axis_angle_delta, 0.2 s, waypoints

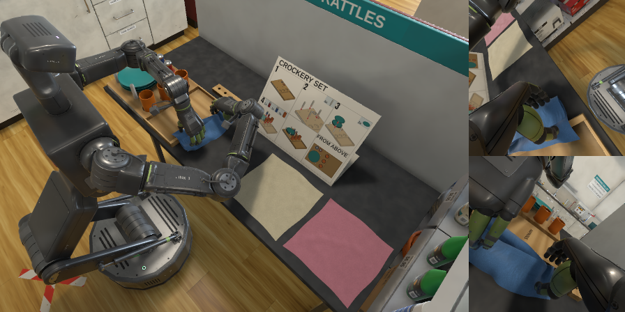R 502 -94 850, -3 31 -95, -5 95 32, 52, tips 15 13 124, 21 81 125, 4 80 125, -13 81 122, -28 83 109. L 342 -93 853, -3 32 -95, -7 94 32, 52, tips 15 -13 124, 21 -80 126, 4 -80 125, -12 -80 122, -27 -83 109. Base. Camera 21 -759 1753, 37 44 -82, 76 -65 0

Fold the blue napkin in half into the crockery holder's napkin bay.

right position: -0.1 -0.1 0.0; rotation: 1.00 0.09 -0.02 1.8; gripper: 5.2; thumb: 0.0 0.0 0.0; index: 0.0 0.0 0.0; middle: 0.0 0.0 0.0; ring: 0.0 -0.1 0.0; little: 0.0 0.0 0.0
left position: 0.0 0.0 0.0; rotation: 1.00 -0.01 0.01 1.3; gripper: 5.2; thumb: 0.0 0.0 0.1; index: 0.0 0.0 0.0; middle: 0.0 0.1 0.0; ring: -0.1 0.1 0.1; little: -0.1 0.0 0.0
base: 0.0 0.0 0.0
